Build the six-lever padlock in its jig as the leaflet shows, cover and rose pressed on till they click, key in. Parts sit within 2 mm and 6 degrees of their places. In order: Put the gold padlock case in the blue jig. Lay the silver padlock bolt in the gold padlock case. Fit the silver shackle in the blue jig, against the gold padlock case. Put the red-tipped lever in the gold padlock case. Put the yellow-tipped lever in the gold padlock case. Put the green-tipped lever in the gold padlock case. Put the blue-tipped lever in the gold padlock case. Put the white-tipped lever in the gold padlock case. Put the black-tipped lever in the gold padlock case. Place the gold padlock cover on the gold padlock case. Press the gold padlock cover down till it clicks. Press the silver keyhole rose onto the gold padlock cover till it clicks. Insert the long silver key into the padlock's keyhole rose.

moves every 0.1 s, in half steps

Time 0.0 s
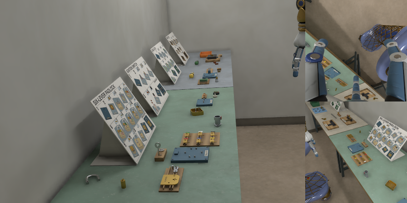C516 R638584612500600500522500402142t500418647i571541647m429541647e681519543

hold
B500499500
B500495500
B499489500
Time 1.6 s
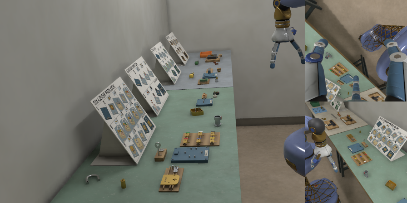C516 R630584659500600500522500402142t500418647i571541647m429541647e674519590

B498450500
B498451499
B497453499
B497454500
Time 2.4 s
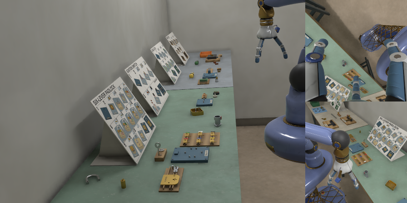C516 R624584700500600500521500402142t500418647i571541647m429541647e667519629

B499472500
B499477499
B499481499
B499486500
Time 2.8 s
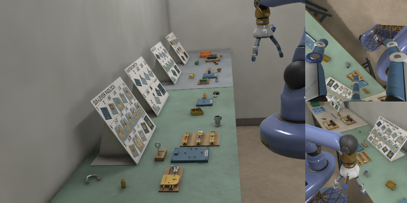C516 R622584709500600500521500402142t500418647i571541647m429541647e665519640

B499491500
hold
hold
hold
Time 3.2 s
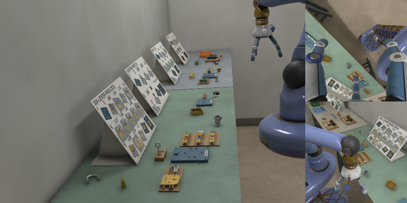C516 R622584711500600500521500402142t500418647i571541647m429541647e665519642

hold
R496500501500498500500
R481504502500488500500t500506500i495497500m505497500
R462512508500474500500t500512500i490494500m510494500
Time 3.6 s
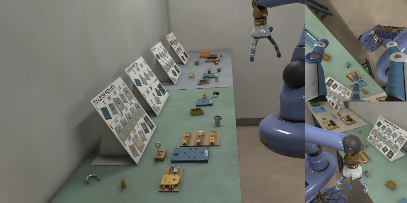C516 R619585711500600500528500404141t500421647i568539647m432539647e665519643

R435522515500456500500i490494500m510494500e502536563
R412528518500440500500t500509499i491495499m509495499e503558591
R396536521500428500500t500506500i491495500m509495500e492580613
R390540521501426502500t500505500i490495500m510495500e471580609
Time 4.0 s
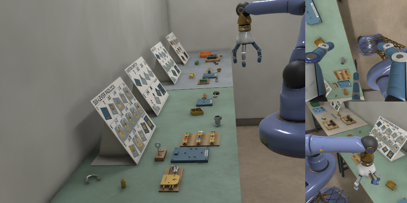C516 R600591715500600500569500427114t500433647i556532647m444532647e664531662

R407536517501438502500t500506500i490494500m510494500e464576592
R429528512500452500500t500507500i490494500m510494500e471604591
R440524508500458500500t500508500i491495500m509495500e464656605
R444526507501464502500t500508500i496498500m504498500e441690601
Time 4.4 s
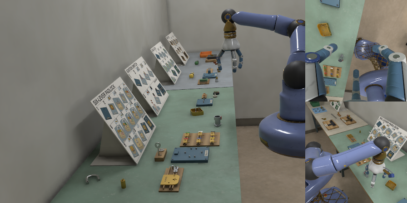C516 R584597718500600500590500457091t500442647i544526647m456526647e656555683

R467520504501480502500t500508500i497498500m503498500e450634559
R490508500t500504500i499500500m501500500e478550518
Rt500504500i488493498m512493498
Rt500499500i499499500m501499500
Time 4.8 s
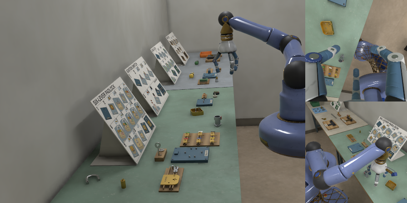C516 R581599718499600500593501462078t500448647i539522646m461522646e649573691

R500500500t500503500
Rt500503500
R499500498m497502500
R486506501500504500500i501501500e492484499
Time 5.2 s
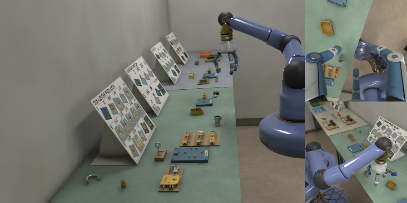C516 R581599718499600500592501462081t500451647i542524647m458524647e649573691

R470512504502510499500e483474498
R450520508502518499500e466466500
R431530510500524500500e450460499
R415540513500530500500e436460498
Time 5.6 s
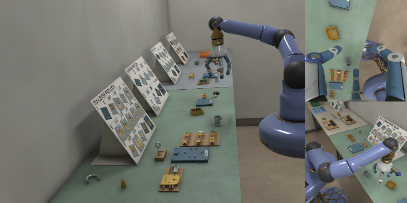C516 R568605720501600500586499448082t500451647i542524647m457525647e642566691

R405550514501534502500e424462496
R405558514503536500500e418470492
R408564514504536502500e415490495
R416570512504536502500
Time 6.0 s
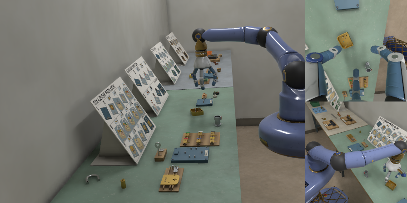C516 R548618723501600500569499428082t500451647i542524647m457525647e623560690

R426578511503534503500
R442582509501530502500e445530499
R460578505503528500500e461520496
R476564502504522502500e476514499
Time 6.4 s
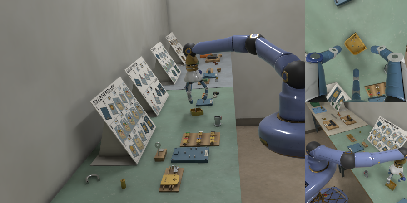C516 R537634724501600500551499414082t500451647i542524647m457525647e610567689

R488552502501516502500e487506497
R496534501501512502500
R498520501
R500510500500502500500
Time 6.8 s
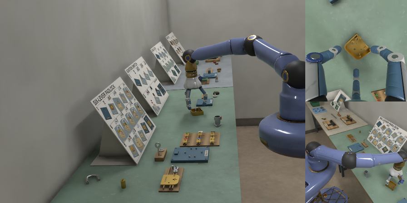C516 R536641725501600500545500410082t500451647i542524647m457525647e608569689

R502504499500502500500
hold
hold
hold
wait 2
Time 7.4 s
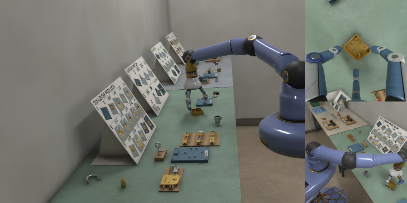C516 R536641725501600500544500410082t500451647i542524647m457525647e608569689

R502510506
R505520512e497504500
R503524510e496502498
R501522504e496502498
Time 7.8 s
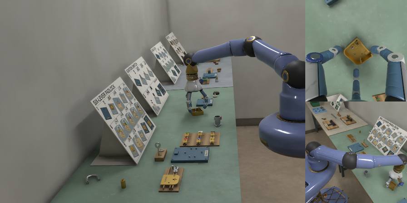C516 R537646726501600500544500410082t500451647i542524647m457525647e607570689

R501522502e497504500
R501520502
R500514500
R500510500
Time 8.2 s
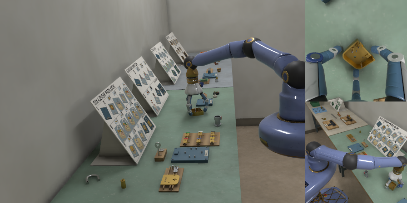C516 R537650727501600500544500410082t500451647i542524647m457525647e607571690

R500506500
hold
hold
Rt500506500i495497500m505497500
Rt500511500i490494500m510494500
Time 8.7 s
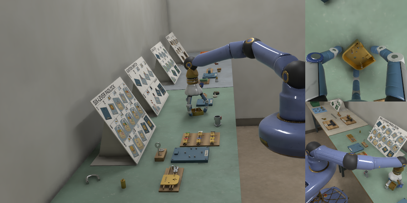C516 R537650727501600500544500410077t500454647i540523647m459524647e607571690

Rt500504500i497498500m503498500
Rt500505499i494496499m506496499
Rt500508498i489493497m511494497
Rt500514497i482490495m518490495
Rm516491496
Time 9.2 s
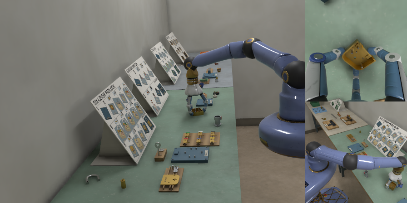C516 R537650727501600500544500410064t500460646i535520646m465520646e607571690

hold
hold
R500488500
R500478500
R500478500
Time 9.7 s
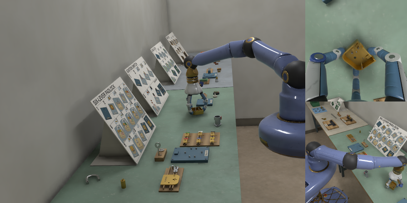C516 R537648727501600500544500410064t500460646i535520646m465519646e607570689

R500482500
hold
hold
hold
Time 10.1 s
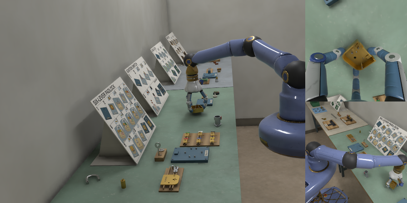C516 R537646727501600500544500410064t500460646i535520646m465519646e607569689

R499480496500510500500
R500462490500524500500
R498448466500544500500
R493442438500562500500
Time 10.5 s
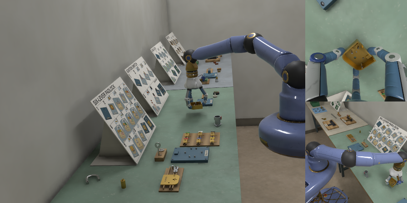C516 R536640723500600500526500404064t500460646i535520646m465519646e608564688

R492456408500576500500
R491478385500582500500
R489492374500586500500m516493496e499434467
R490496371499586498500e488436461
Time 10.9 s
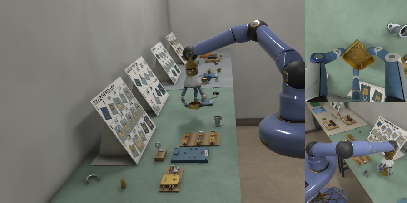C516 R534634700500600501467501406064t500460646i535520646m465520646e610549682

R490498371497586500500e480440457
R488498372497588500500
R488498372498586501500
R490496371498586501500
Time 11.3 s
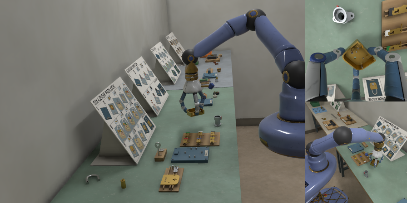C516 R532634672500600500416500445064t500460646i536520646m466520646e605536672

R490496371497588500500
R488498372497586500500
R490498371500586500500e458458423
R490498371500586500500e457462419
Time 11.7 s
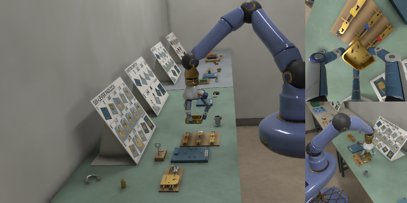C516 R530634644500600500400500508064t500460646i536520646m466520646e597527657

R490498371498586501500e461476434
R489498374498586501500e464488444
R489498377498584501500e464496450
R490498381498580501500e463500452
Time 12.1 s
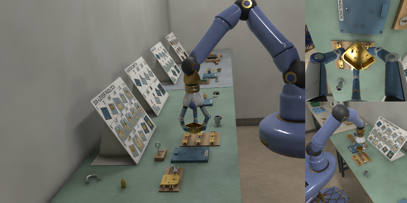C516 R528634617499600500426499567064t500460646i536520646m466520646e588523643

R492500393498572501500i482492495e464508465
R493504407498564501500e463514471
R494516427498554501500e462520479
R497528446498544501500e463526489
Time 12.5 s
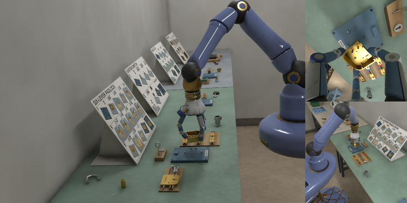C516 R527636596499600500466500594064t500460646i535520646m465520646e580526636

R497532468498534501500e467528501
R499530486501526502500e475526508
R499522496501514502500e484520508
R500512497498504501500e490514510
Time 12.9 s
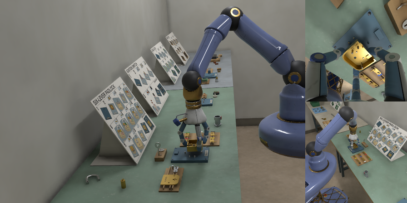C516 R526643592499600501486499599064t500461646i535520646m465520646e574531636

R502504499
R500500500
hold
hold
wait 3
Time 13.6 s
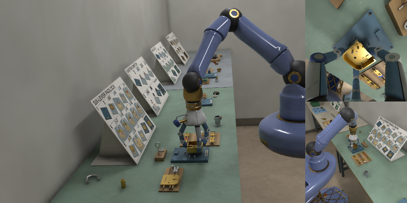C516 R526643591499600500486500599064t500461646i535520646m465520646e573532637

R493504504502502499500
R488510505
R490512503500502500500
R496508501e492514509
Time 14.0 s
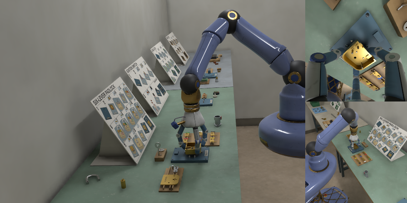C516 R524645592499600500487500599064t500461646i535520646m465520646e571534637

R500506500e493516514
R500508500e493514511
R500508500e494510505
R500506500
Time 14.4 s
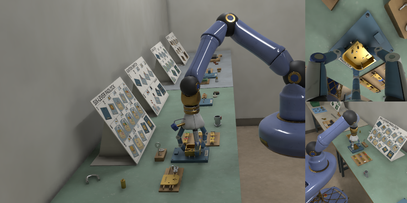C516 R524647592499600500487500599064t500461646i535520646m465520646e570537640

hold
R500500500
hold
hold
R501500502t500509498i486494497m512495497
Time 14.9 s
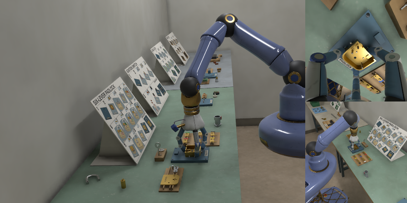C516 R524648592499600500487500599064t500461646i535520646m465520646e569537640

Rt500503499i495498499m504498499
R500498500t500499500i501500500m499500500
Rt500499500i501501500m499501500
Rt500498500i501501500m499501500
Rt500498500i502501500m498501500
Rt500495500i504503500m496502500
Rm496502500
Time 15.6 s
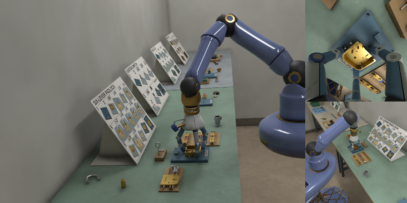C516 R524648592499600500487500599071t500457646i538522646m462522646e569537640

Ri502502500
hold
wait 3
R500498500
R500496500
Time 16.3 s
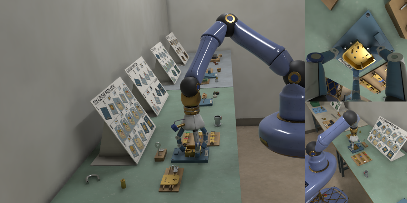C516 R524647592499600500487500599077t500454646i540524646m459523646e569537640

R500486500
R501474502
R504458505
R507448505499500498500
